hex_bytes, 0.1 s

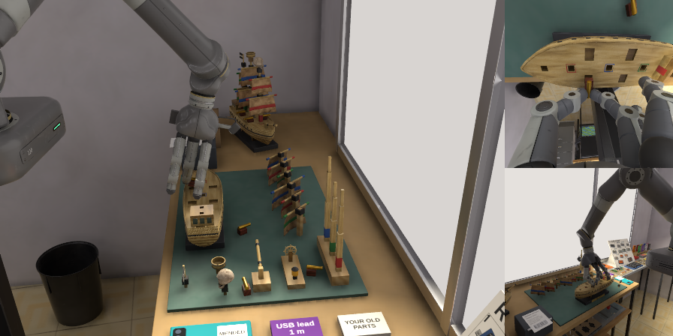R -178 534 1089, -25 96 -12, 7 -10 -99, 2, tips 0 -14 175, 30 95 176, 0 11 178, -30 95 176. Base. Camera 668, -1 43 90, 100 3 0

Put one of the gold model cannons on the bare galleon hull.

808801818800800800FFF800800800800800800800800800800800800800800800
